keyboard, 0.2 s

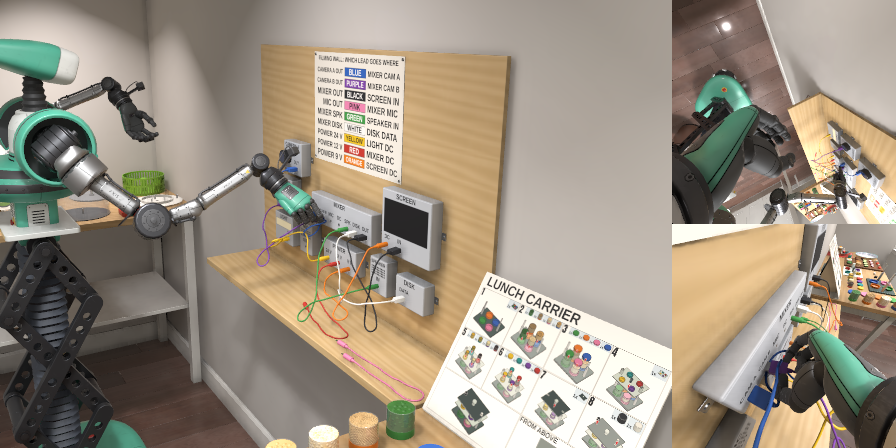R -54 519 1832, 44 84 32, 57 2 -82, 7, tips 15 31 107, 18 62 110, 6 45 63, -10 43 56, -22 42 51. L -617 329 2299, 78 21 -59, 5 -96 -27, 20, tips 15 -29 124, 21 -64 125, 4 -65 125, -12 -65 122, -28 -67 109. Base. Camera 737, 0 28 96, 100 -1 0

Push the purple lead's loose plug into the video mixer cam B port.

R> a1 s2 x7
